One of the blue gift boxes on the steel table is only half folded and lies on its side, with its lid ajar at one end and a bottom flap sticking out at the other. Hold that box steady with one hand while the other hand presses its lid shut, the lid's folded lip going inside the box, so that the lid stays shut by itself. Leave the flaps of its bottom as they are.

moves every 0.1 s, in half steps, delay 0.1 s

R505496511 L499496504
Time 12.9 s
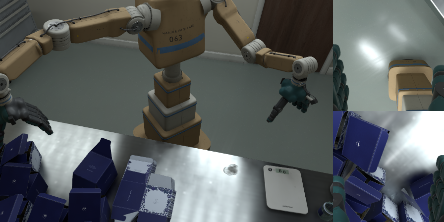C546 R355710431500600500586500550156t500404681i543593684m514593684r486593684l457593684e389643508 L646736482500600500414500450156t500597680i543407683m514407683r486407683l457407683e617696554

R510496507500508500500 L500494500497504501500
R519494504498522499500 L502492494496508499500
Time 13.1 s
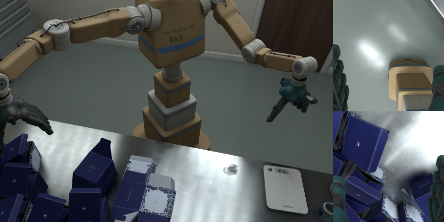C546 R355710431500600500587500550156t500404681i543593684m514593684r486593684l457593684e389643508 L646736482500600500413500450156t500597680i543407683m514407683r486407683l457407683e617696554

R529494500498538499500 L502488489493514500500
R536494498500552500500 L501484484488520499500
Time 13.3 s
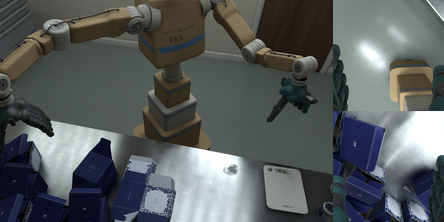C546 R357710430501600500592499540156t500404681i543593684m514593684r486593684l457593684e389643508 L646735480500600498411499453156t500597680i543407683m514407683r486407683l457407683e617696554

R541496497501562498500 L502484482487524498500
R546498497501568498500 L498484482487526498500
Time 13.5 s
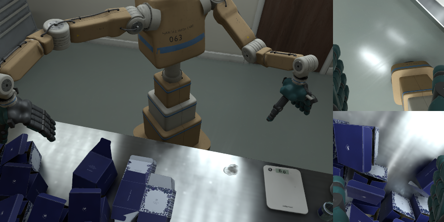C546 R361710429501600500598499519156t500404681i543593684m514593684r486593684l457593684e389642508 L647733478500600493408497461156t500597680i543407683m514407683r486407683l457407683e618696555

R544498499501572498500 L498484482488528499500
R542496502501574498500 L497484483488528499500
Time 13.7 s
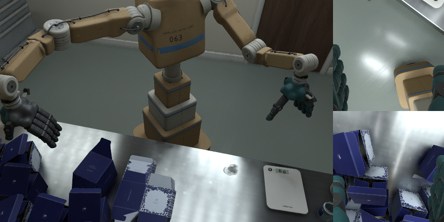C546 R366711427501600501600499492156t500404681i543593684m514593684r486593684l457593684e389642508 L646732476500599488404496471156t500597680i543407683m514407683r486407683l457407683e618696555

R542496502501574496500 L496486485488528499500
R543494500501574496500 L495488487488530499500
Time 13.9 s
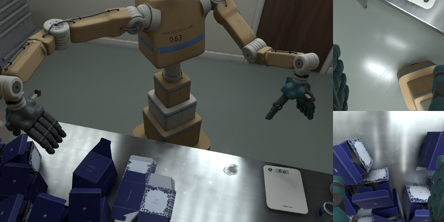C546 R371711426502600501593499464156t500404681i543593684m514593684r486593684l457593684e389642508 L646731473498599485402496483156t500597680i543407683m514407683r486407683l457407683e618695555

R546494500501574496500 L493490488488530499500
R547492498501572496500 L493490488488528499500
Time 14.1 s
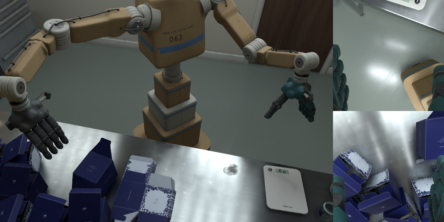C546 R375711425503600501579498439156t500404681i543593684m514593684r486593684l457593684e390642507 L645730471497598481400496495156t500597680i543407683m514407683r486407683l457407683e619696555

R546490497499572497500 L492490490488528499500
R547490496499574497500 L492490490490530500500
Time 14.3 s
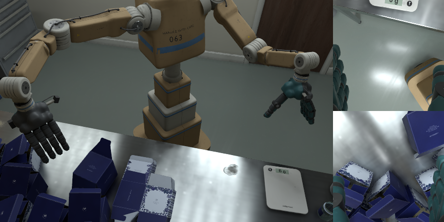C546 R381710424505600500559497419156t500404681i543593684m514593684r486593684l457593684e390641507 L644729470495597477400496506156t500597680i543407683m514407683r486407683l457407683e619696556

R548490497501574496500 L491492492490530500500
R551490493499574494500 L488492492490530500500
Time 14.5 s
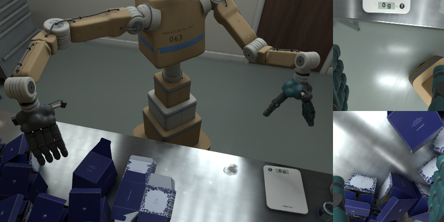C546 R386710422505600499533497406156t500404681i543593684m514593684r486593684l457593684e390641507 L643728468492596474402496518156t500597680i543407683m514407683r486407683l457407683e620696556

R551490493497572493500 L487494494490528500500
R551490493496572495500 L487494494490528500500
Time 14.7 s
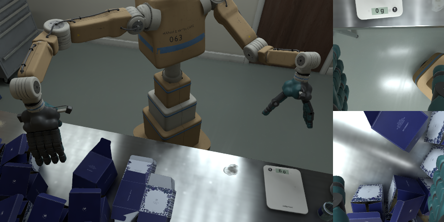C546 R391709420506600497505497400156t500404681i543593684m514593684r486593684l457593684e390641507 L642728467489595472404497529156t500597680i543407683m514407683r486407683l457407683e620696557

R549492495498574496500 L489494495488530499500
R551494496496574495500 L489494495488530499500
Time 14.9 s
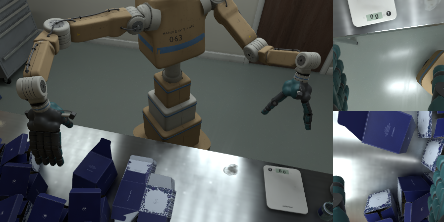C546 R397709419506600495477496403156t500404681i543593684m514593684r486593684l457593684e390640507 L640728466486594470408499540156t500597680i543407683m514407683r486407683l457407683e620696557

R551500496495574497500 L488494497490528500500
R547502498494574498500 L486492495490528500500
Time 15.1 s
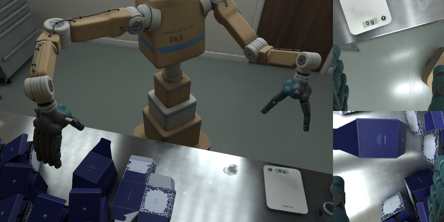C546 R402709417505600492451496413156t500404681i543593684m514593684r486593684l457593684e391640506 L639727465482593468414501551156t500597680i543407683m514407683r486407683l457407683e621696557

R546510500491572499500 L486492495490530500500
R542516502488572499500 L487492498488530499500
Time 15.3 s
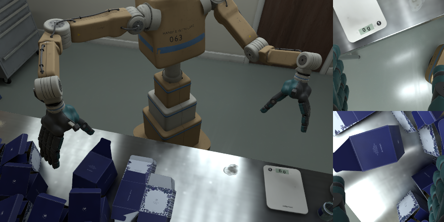C546 R408710416502599489428494431156t500404681i543593684m514593684r486593684l457593684e391641506 L637727464479592466420503560156t500597680i543407683m514407683r486407683l457407683e621696557

R537524506486572500500 L487492498488528499500
R534530511483572500500 L487492498488528499500
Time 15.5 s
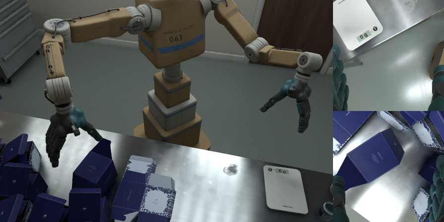C546 R412713416498599485412491454156t500404681i543593684m514593684r486593684l457593684e390641506 L636726463475590465427506569156t500597680i543407683m514407683r486407683l457407683e621695558

R530538513477570501500 L487490498488528499500
R528546516471568500500 L487490498488528499500
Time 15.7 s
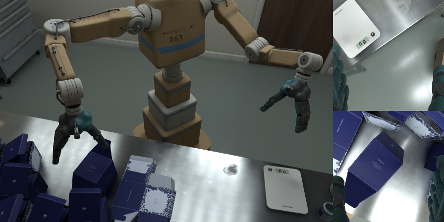C546 R416717416492597479403488480156t500404681i543593684m514593684r486593684l457593684e390642507 L634726463471589464436510576156t500597680i543407683m514407683r486407683l457407683e621695558

R525546520468560497500 L488490497488526499500
R523542520469550496500 L489492498490522500500
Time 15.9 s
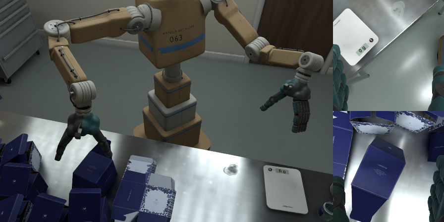C546 R419723417485595471401487507156t500404681i543593684m514593684r486593684l457593684e389643508 L633725462468587464444514582156t500597680i543407683m514407683r486407683l457407683e622695558

R518532520473536494500 L491492499493518500500
R515522517477524494500 L493494500493512500500
